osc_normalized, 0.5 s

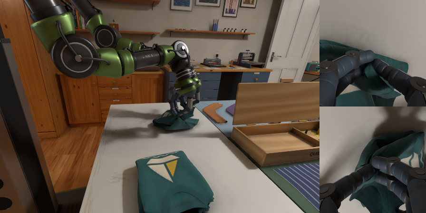R 547 -104 94, -9 15 -99, -53 83 17, 0, tips 0 -7 143, 12 7 145, -12 7 145. L 656 18 66, -6 5 -100, 78 -62 -8, 0, tips 0 6 142, 12 -6 144, -12 -13 145. Base. Camera 283 -655 362, 29 88 -37, 95 -30 3

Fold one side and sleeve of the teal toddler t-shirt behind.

[0.000, 0.000, 0.000, 0.000, 0.000, 0.000, 1.00, 0.000, 0.000, 0.000, 0.000, 0.000, 0.000, 0.000, 0.000, 0.000, -0.045, 0.034, 0.113, -0.019, -0.010, -0.017, 1.00, 0.000, 0.000, 0.000, 0.000, 0.000, 0.000, 0.000, 0.000, 0.000, 0.000, 0.000, 0.000]
